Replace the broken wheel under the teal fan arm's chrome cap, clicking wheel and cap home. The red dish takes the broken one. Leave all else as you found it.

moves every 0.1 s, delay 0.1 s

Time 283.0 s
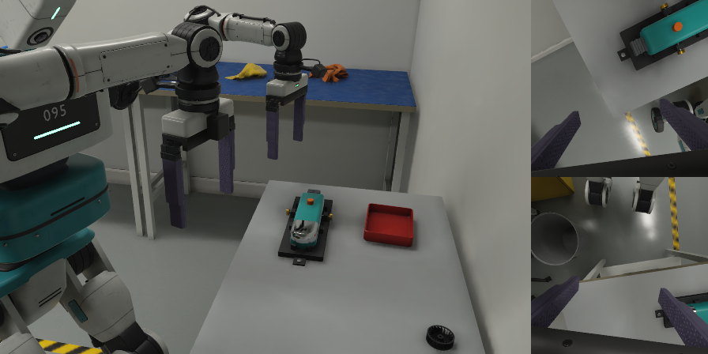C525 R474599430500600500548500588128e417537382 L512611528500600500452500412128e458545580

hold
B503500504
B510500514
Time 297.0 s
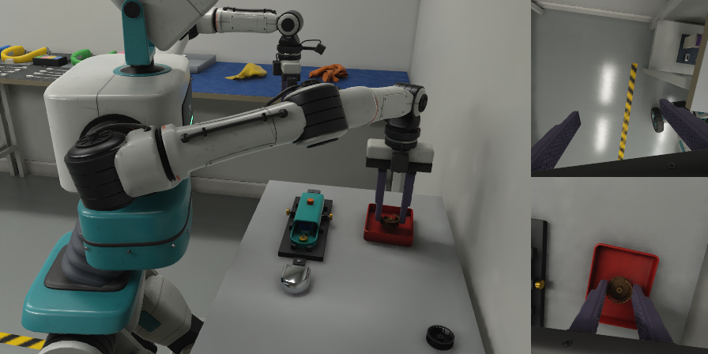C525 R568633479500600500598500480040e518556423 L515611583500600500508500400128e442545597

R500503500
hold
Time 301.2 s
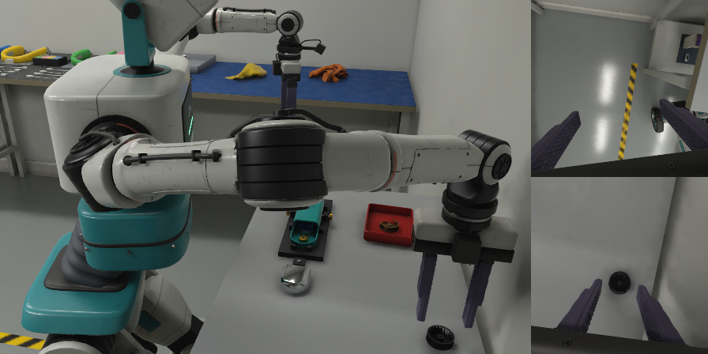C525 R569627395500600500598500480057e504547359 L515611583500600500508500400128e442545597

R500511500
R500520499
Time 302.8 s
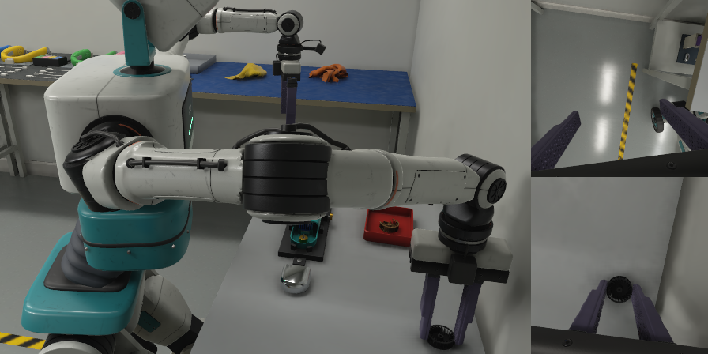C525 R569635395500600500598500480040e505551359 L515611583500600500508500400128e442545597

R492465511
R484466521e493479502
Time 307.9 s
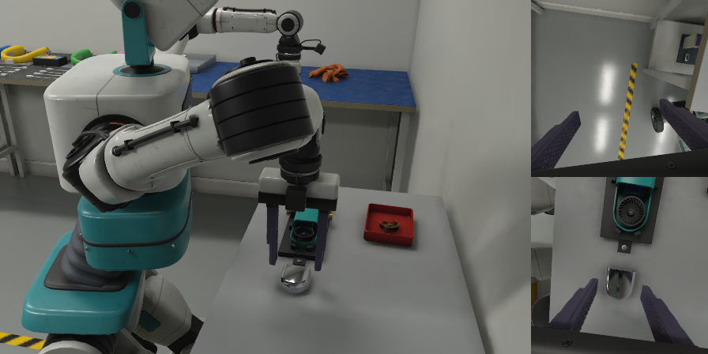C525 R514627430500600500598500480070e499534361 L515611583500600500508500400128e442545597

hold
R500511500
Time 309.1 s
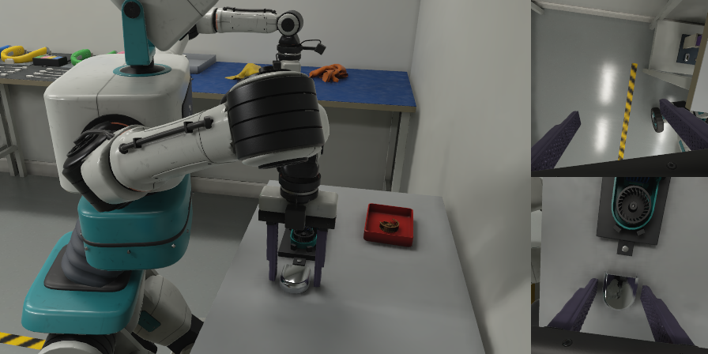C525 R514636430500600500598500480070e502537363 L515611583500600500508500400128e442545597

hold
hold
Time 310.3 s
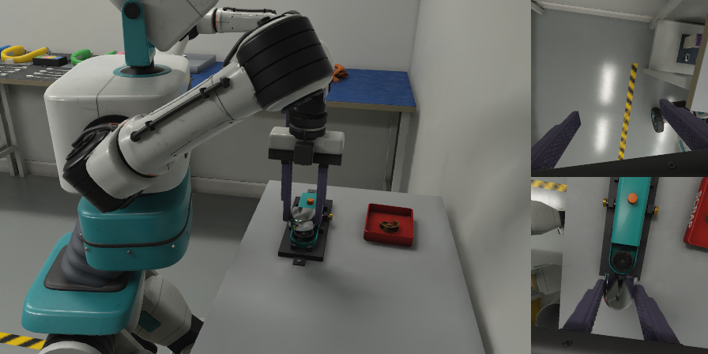C525 R518616453499600499598500480049e505527382 L515611583500600500508500400128e442545597

R502517513
R501512503
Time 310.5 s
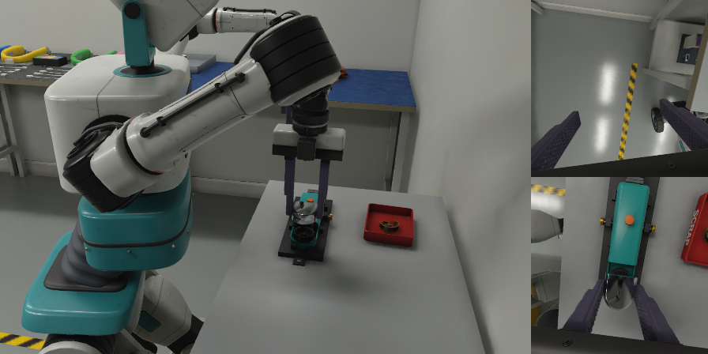C525 R519619460499600499598501480049e508529389 L515611583500600500508500400128e442545597

hold
hold
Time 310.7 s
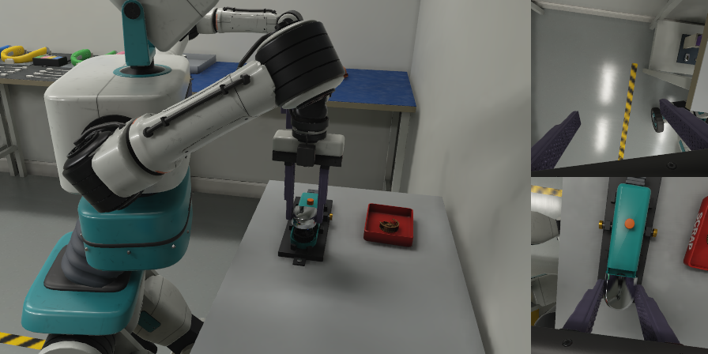C525 R520622460500600500598500480049e509530390 L515611583500600500507500400128e442545597

R500500500
R500501500
R500508500
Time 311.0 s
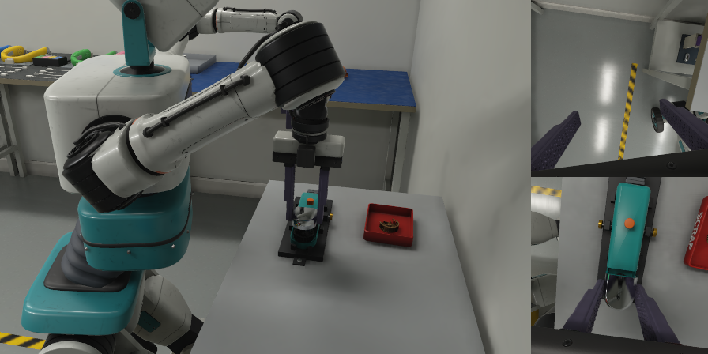C525 R520622460500600500598500480049e509530390 L515611583500600500508500400128e442545597

R500515500
R500515501
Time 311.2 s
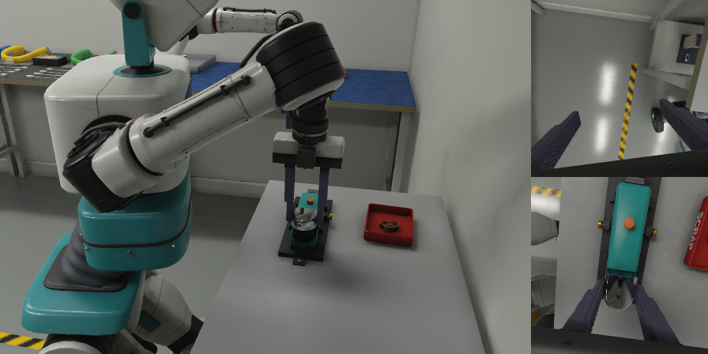C525 R520623460500600500598500480049e510530390 L515611583500600500508500400128e442545597

R500513502
R500512501
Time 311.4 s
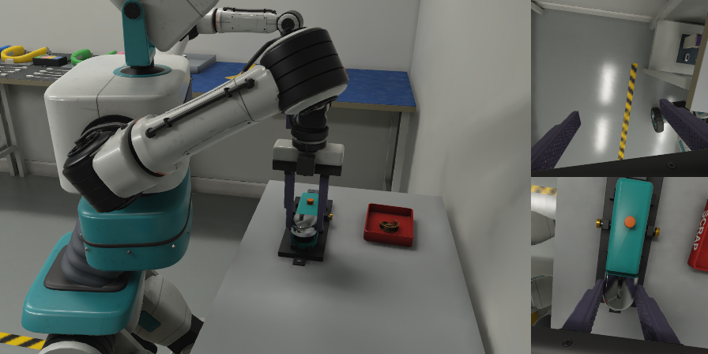C525 R520627461499600500598501480050e511532391 L515611583500600500508500400128e442545597

R500512500
R500513499
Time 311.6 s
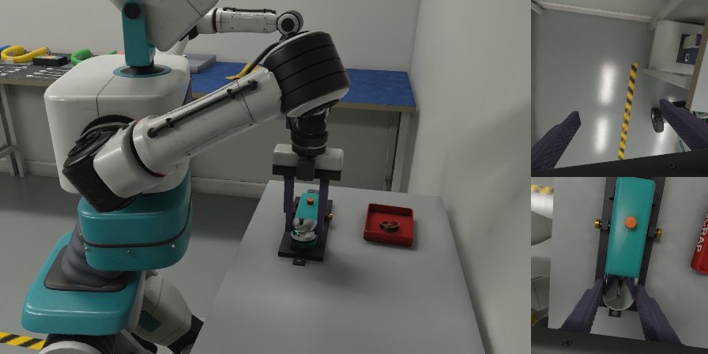C525 R520629461500600500598500480051e512533392 L515611583500600500508500400128e442545597

R499517498e502503503
R499517498e502503502
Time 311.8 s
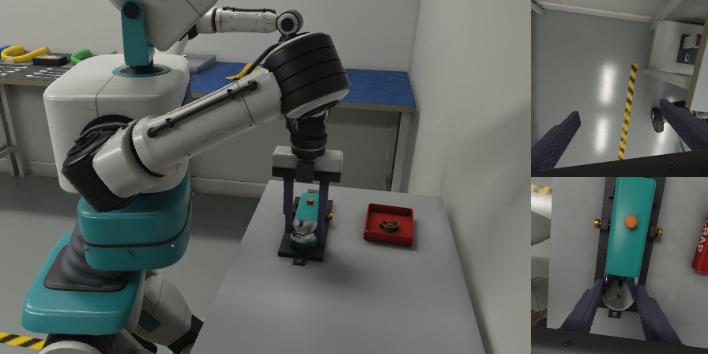C525 R520630461500600500598500480052e512533392 L515610583500600500507500400128e442545597

hold
hold
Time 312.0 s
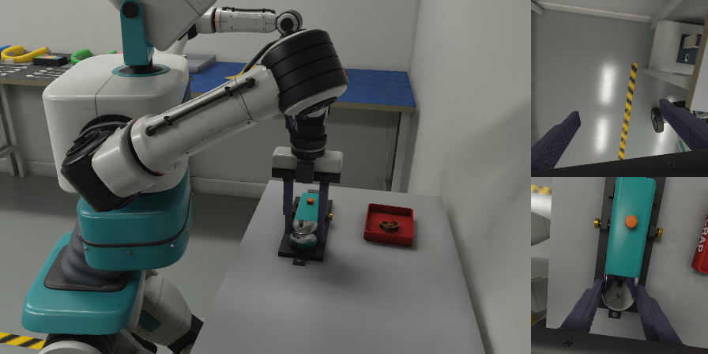C525 R520630461500600500598500480053e511532392 L515611583500600500508500400128e442545597

R499508499
R500501500500500501517
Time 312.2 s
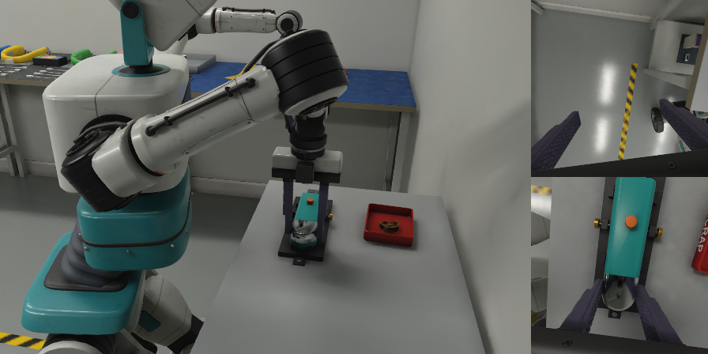C525 R520630461500600500598500480053e511532392 L515611583500600500508500400128e442545597

R500499500
hold
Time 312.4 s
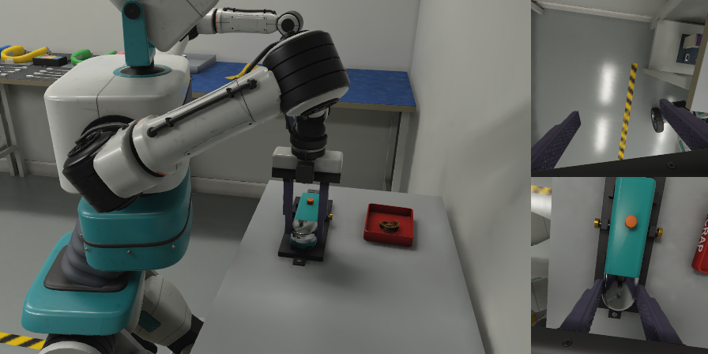C525 R520630461500600501598500480057e511533392 L515611583500600500508500400128e442545597

hold
R500497500
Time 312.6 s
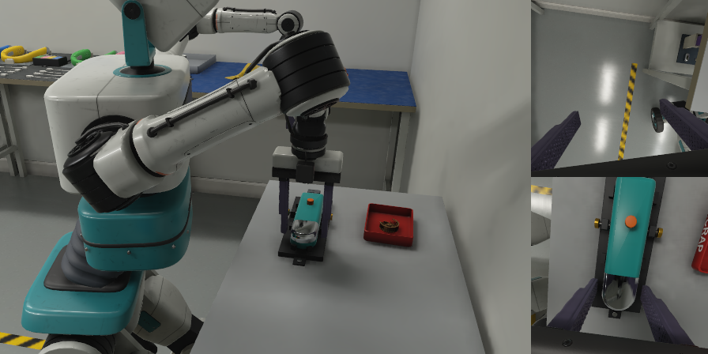C525 R520630461500600500598500480070e511533392 L515611583500600500508500400128e442545597

R500485500
R500471500
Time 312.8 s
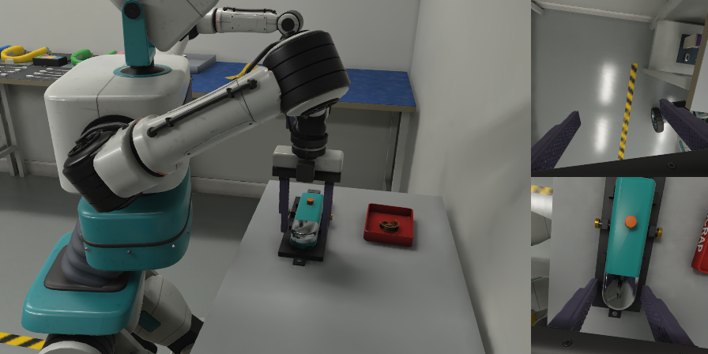C525 R520629461500600500598500480070e511532392 L515611583500600500508500400128e442545597

R499463498
R498461494
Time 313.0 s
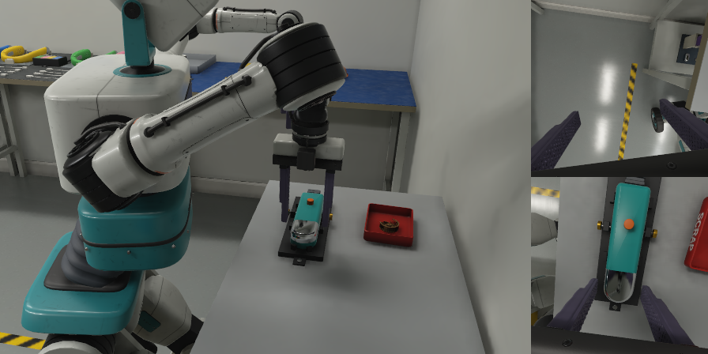C525 R520621461500600501598500480070e510530391 L515611583500600500508500400128e442545597

R496463486
R493467479e483486477
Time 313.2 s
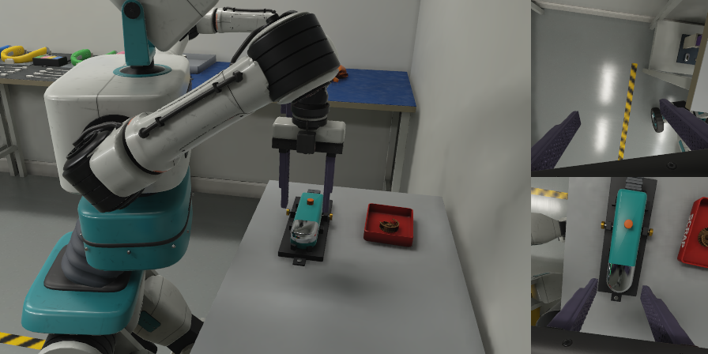C525 R519612459500600501598500480070e507527388 L515611583500600500508500400128e442545597

R491474474
R491482474
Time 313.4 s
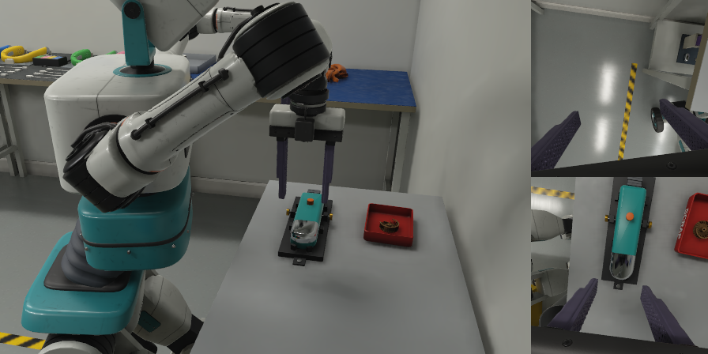C525 R517606454500600501598500480070e503524383 L515611583500600500508500400128e442545597

R495491484
hold
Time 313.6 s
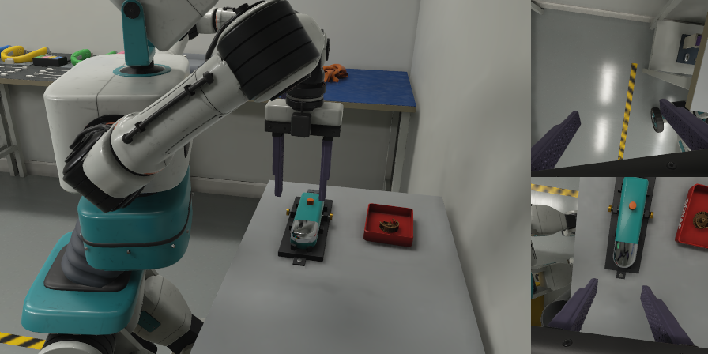C525 R516602448500600501598500480070e500523376 L515611583500600500508500400128e442545597

R500500500499500500500
hold
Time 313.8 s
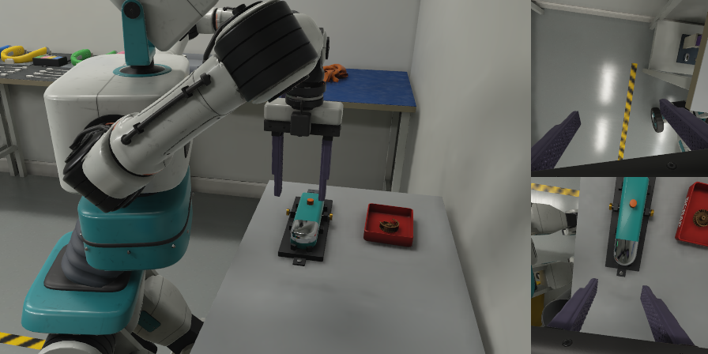C525 R516602448500600501598500480070e499523375 L515611583500600500508500400128e442545597

hold
hold
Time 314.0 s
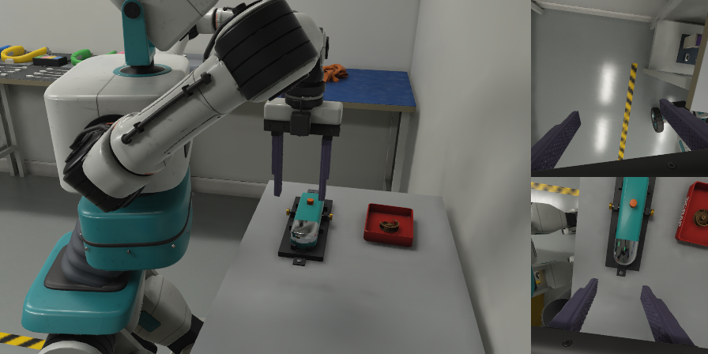C525 R516602448500600500598500480070e499523376 L515611583500600500508500400128e442545597

hold
hold
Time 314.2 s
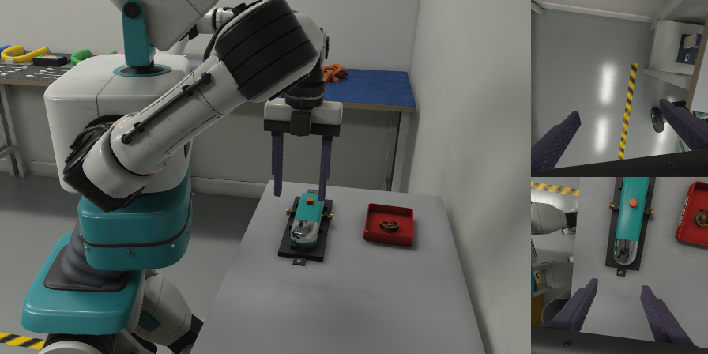C525 R516602448500600500598500480070e499523376 L515611583500600500508500400128e442545597

hold
hold
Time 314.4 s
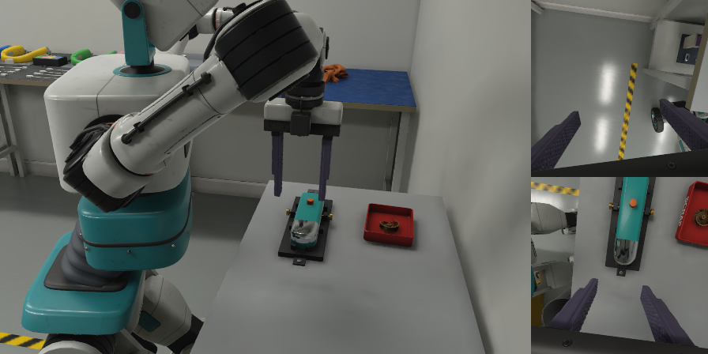C525 R516602448500600500598500480070e499523376 L515611583500600500508500400128e442545597

hold
hold
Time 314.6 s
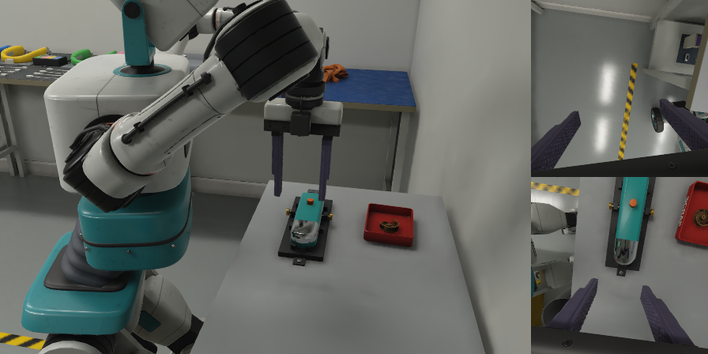C525 R516602448500600500598500480070e499523376 L515611583500600500508500400128e442545597

done
